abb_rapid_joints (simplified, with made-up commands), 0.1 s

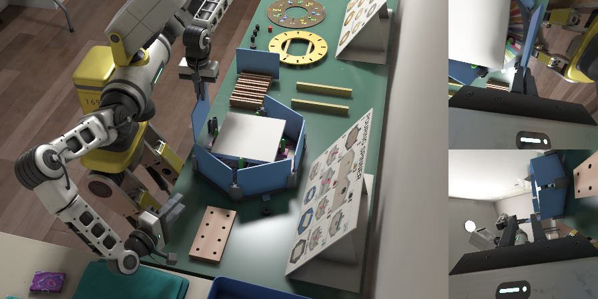R joints 21 116 -73 106 -155 -85 -52, 268 -371 191, 39 92 0, 0 0 -100, 30. L joints 127 22 -93 131 124 -77 11, 227 38 210, 0 0 -100, -100 4 0, 3. Torso joints 350. Base. Camera 611 -1177 1227, -18 69 -70, 98 21 -5
T_ROB_R: MoveAbsJ [21.3,116.4,-73.3,106.1,-154.5,-85.2,-51.9], v10, fine, tool0;
T_ROB_R: g_MoveTo 30.0;
T_ROB_L: MoveAbsJ [126.7,22.4,-93.1,130.8,123.6,-77.2,11.2], v10, fine, tool0;
T_ROB_L: g_MoveTo 3.0;
Set_torso [349.6];
Set_base [0.0,0.0,0.0];

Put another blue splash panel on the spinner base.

T_ROB_L: MoveAbsJ [125.0,20.5,-94.5,131.2,120.9,-75.4,11.7], v150, fine, tool0;
T_ROB_L: g_MoveTo 0.0;
Set_base [0.1,-0.1,0.0];
